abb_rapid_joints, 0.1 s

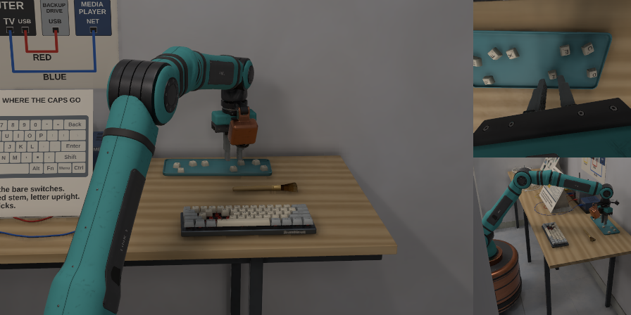R joints -24 33 70 0 77 145, 891 374 807, 0 0 -100, 86 -52 0, 22. Base. Camera -563 -982 1486, 69 64 -33, 68 -73 1
MoveAbsJ [-24.2,33.1,69.6,0.1,77.2,145.2], vmax, fine, tool0;
g_MoveTo 22.0;
Set_base [0.0,0.0,0.0];

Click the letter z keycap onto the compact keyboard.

MoveAbsJ [-24.2,33.2,69.5,0.1,77.2,144.7], vmax, fine, tool0;
Set_base [0.1,0.1,0.0];
